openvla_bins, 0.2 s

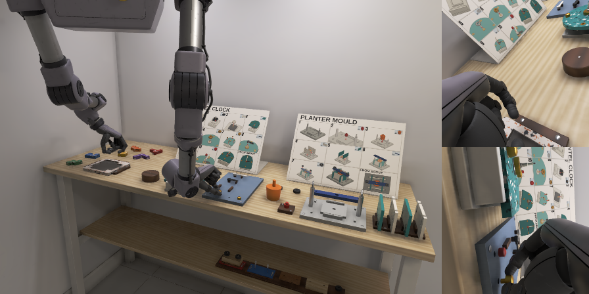R -9 158 1146, 72 61 33, 3 -50 87, 2, tips 15 34 124, 21 57 126, 5 44 67, -12 41 59, -27 39 54. L -470 32 1385, 3 99 10, -87 8 -49, 14, tips 15 -26 108, 23 -66 109, 5 -44 74, -11 -40 66, -27 -38 59. Base. Camera 511, 2 -96 -28

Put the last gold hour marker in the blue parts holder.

128 131 129 130 128 126 0 128 128 128 128 128 128 128 128 128 128 128 128 128 128 128 128 128 128 128 128 128 37 128 128 128 128 128 128 128 128 128 128 128 128 128 128 128 128 128 128
